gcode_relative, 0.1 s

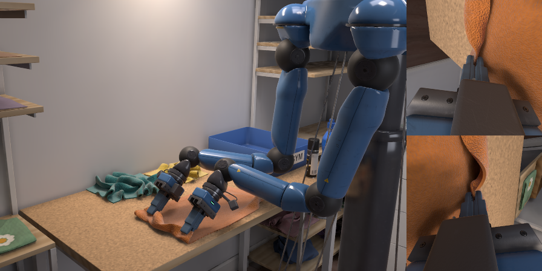R 556 -169 25, 63 38 -67, 58 35 74, 5. L 473 -19 25, 63 38 -67, -58 -34 -74, 5. Base. Camera 702 1081 615, -23 -94 -26, -97 24 1

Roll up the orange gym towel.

T1 G91 G1 X-0.8 Y-0.9 Z0.6 A0.3 B-0.3 C0.0 S19.5
T2 G91 G1 X-1.0 Y-0.9 Z-0.3 A0.0 B0.0 C0.0 S19.9
